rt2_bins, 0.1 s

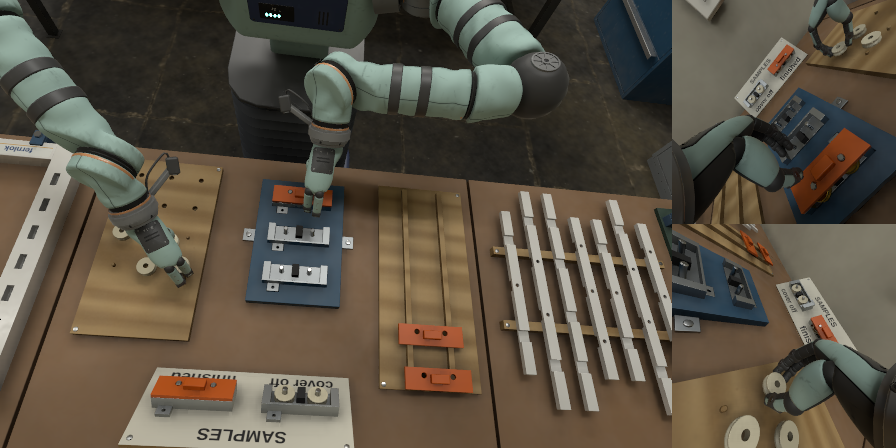R 605 -151 34, 0 1 -100, 83 56 0, 23, tips 12 19 105, 21 55 106, 5 55 105. L 473 63 66, 1 1 -100, -100 4 -1, 25, tips 13 -21 104, 20 -58 105, 5 -58 105. Camera 816 52 677, -44 8 -90, -5 99 11

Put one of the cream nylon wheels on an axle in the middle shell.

0 123 141 133 128 128 128 228 128 128 128 128 128 128 128 128 128 142 142 128 127 128 129 177 128 128 128 128 128 128 128 128 128
